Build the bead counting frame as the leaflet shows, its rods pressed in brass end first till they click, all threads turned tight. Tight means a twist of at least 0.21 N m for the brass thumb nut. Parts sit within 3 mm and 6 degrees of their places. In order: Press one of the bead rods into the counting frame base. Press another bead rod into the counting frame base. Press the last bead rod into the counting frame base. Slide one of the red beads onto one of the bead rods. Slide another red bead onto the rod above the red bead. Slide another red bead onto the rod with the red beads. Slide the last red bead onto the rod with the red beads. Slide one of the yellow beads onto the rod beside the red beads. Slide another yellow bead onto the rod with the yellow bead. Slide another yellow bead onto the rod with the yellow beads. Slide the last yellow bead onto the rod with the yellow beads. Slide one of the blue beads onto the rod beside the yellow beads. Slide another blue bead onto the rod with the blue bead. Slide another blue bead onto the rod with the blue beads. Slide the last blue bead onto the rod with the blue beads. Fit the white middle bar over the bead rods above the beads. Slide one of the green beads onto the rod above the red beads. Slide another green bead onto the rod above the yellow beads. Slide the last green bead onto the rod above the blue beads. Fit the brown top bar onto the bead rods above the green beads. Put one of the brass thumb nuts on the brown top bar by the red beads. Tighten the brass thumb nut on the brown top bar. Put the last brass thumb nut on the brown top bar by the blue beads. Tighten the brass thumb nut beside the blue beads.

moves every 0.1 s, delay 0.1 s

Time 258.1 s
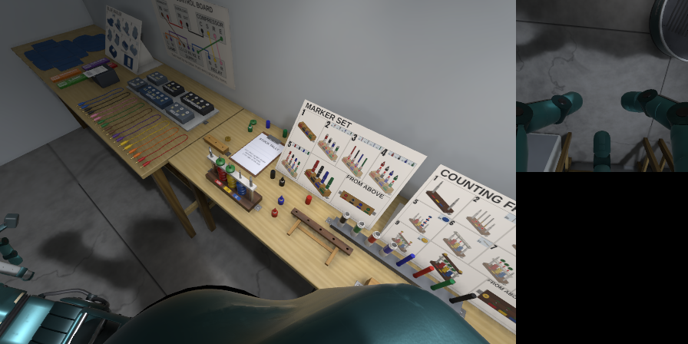C552 R362638280500600500540500408045t500469652i526515652m474515652e424616254 E465552

B500500514
R501500502 B501500505
B506500500
R500500501 B515500499
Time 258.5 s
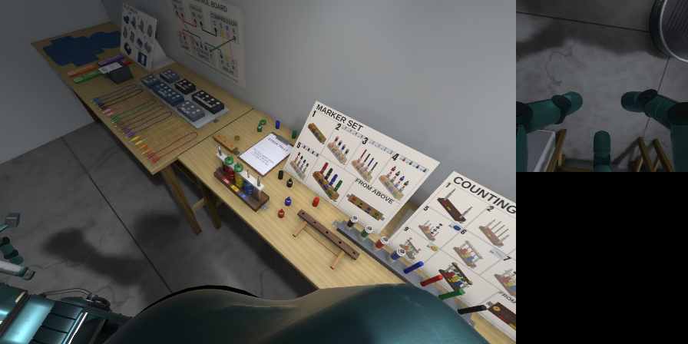C552 R362638281500600500540500408045t500469652i526515652m474515652e423616253 E465552

B526500500
B535500500
B543500500
B550500500
